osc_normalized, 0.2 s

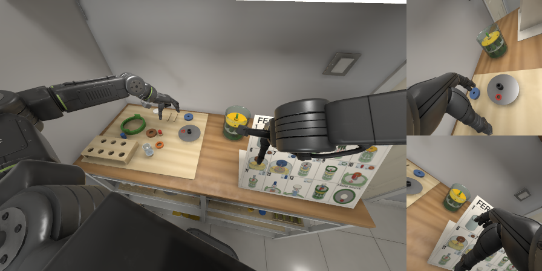R 402 -29 1106, 0 0 -100, 100 0 0, 81, tips 13 -10 103, 18 89 104, 3 90 105, -11 90 102, -24 88 86. L 506 378 1009, 2 0 -100, -87 49 -2, 76, tips 12 5 105, 20 -84 106, 5 -84 106, -8 -33 55, -18 -33 50. Base. Head 24 49. Camera 124 34 1423, 59 26 -76, 41 -91 0

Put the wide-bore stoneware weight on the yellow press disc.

[0.000, 0.000, 0.000, 0.000, 0.000, 0.000, -1.00, 0.000, 0.000, 0.000, 0.000, 0.000, 0.000, 0.000, 0.000, 0.000, 0.000, 0.000, 0.000, 0.000, 0.000, 0.000, -0.109, 0.227, -0.123, -0.001, 0.012, 0.011, -0.89, 0.000, 0.000, 0.000, 0.000, 0.000, 0.000, 0.000, 0.000, 0.000, 0.000, 0.000, 0.000, 0.000, 0.000, 0.000, 0.000, 0.000, 0.000, 0.000, 0.000]
